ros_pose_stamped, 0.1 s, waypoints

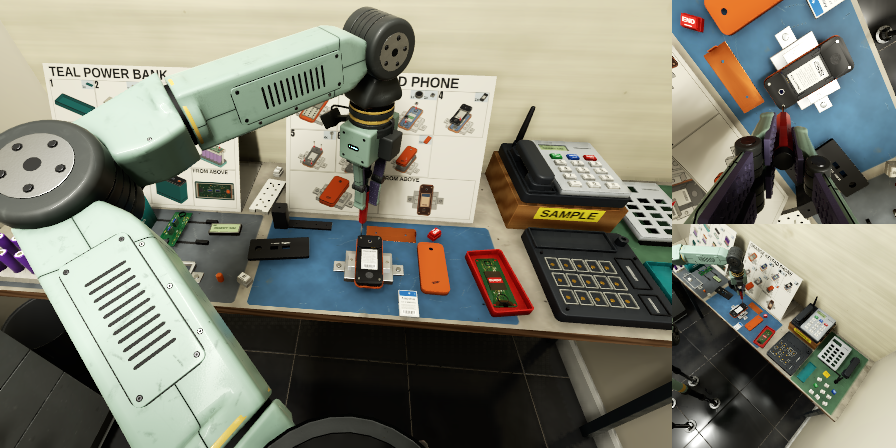R 680 -16 944, 1 0 -100, -84 54 0, 13. Base. Head 4 45. Camera 237 5 1319, 70 5 -71, 6 -100 0
pose: {position: {x: 0.6797, y: -0.0157, z: 0.9440}, orientation: {x: -0.477, y: 0.879, z: 0.000, w: 0.003}}
gripper: {position: 0.0127}
base: {forward: 0.0000, left: 0.0000, turn_left: 0.000}
head: {pan: 0.065, tilt: 0.790}

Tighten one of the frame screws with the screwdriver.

pose: {position: {x: 0.6797, y: -0.0149, z: 0.9420}, orientation: {x: -0.123, y: 0.992, z: 0.000, w: -0.001}}
gripper: {position: 0.0000}
base: {forward: -0.0005, left: -0.0004, turn_left: 0.000}
head: {pan: 0.053, tilt: 0.785}
